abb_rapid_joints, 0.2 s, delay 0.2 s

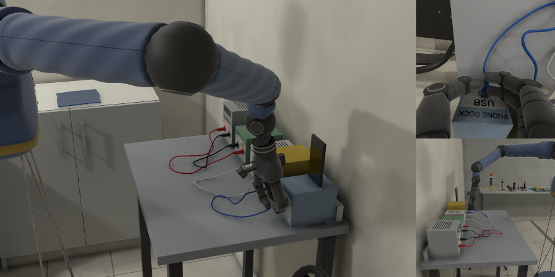R joints 100 56 -120 107 -60 -10 50, 746 -404 45, 19 0 -98, 3 100 0, 1, tips 0 -14 159, 15 6 159, -15 13 161. Torso joints 725. Camera 182 -1455 778, 31 86 -41, 94 -34 0
MoveAbsJ [99.6,56.4,-120.4,107.3,-60.0,-10.2,50.2], vmax, fine, tool0;
g_MoveTo 1.4;
Set_thumb [0.0,-14.2,159.0];
Set_index [15.2,6.1,159.1];
Set_middle [-15.2,13.3,161.5];
Set_torso [724.8];

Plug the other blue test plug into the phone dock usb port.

MoveAbsJ [98.2,60.0,-118.8,107.6,-54.7,-8.9,48.3], vmax, fine, tool0;
g_MoveTo 0.0;
Set_thumb [0.0,4.3,146.5];
Set_index [15.2,-6.7,150.4];
Set_middle [-15.2,-6.3,150.2];
